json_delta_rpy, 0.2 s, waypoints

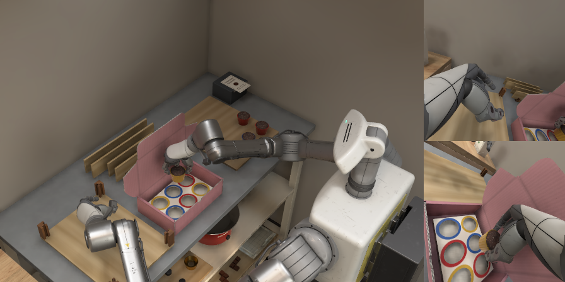R 682 6 140, 11 -14 -98, 77 63 0, 33, tips 13 14 134, 16 79 135, 7 47 73, -11 44 65. L 714 308 210, 22 -80 -56, -97 -26 -1, 34, tips 13 -16 134, 16 -85 136, 6 -47 80, -11 -44 72. Base. Camera -221 997 1501, 45 -59 -67, -78 -63 4

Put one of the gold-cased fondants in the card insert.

{"right": {"position": {"x": 1.1, "y": 55.4, "z": -3.1}, "rotation": {"roll": 0.1, "pitch": -0.2, "yaw": -0.1}, "grip": 0.17, "thumb": {"thumb_x": -0.2, "thumb_y": 5.1, "thumb_z": -0.6}, "index": {"index_x": 0.4, "index_y": -4.9, "index_z": -0.8}, "middle": {"middle_x": 0.0, "middle_y": 0.0, "middle_z": -0.1}, "ring": {"ring_x": 0.0, "ring_y": 0.1, "ring_z": 0.0}}, "left": {"position": {"x": 0.0, "y": 0.2, "z": -0.1}, "thumb": {"thumb_x": -0.3, "thumb_y": -0.1, "thumb_z": 0.0}, "index": {"index_x": -0.1, "index_y": -0.1, "index_z": 0.0}, "middle": {"middle_x": 0.0, "middle_y": 0.0, "middle_z": -0.7}, "ring": {"ring_x": 0.0, "ring_y": 0.8, "ring_z": -0.5}}}
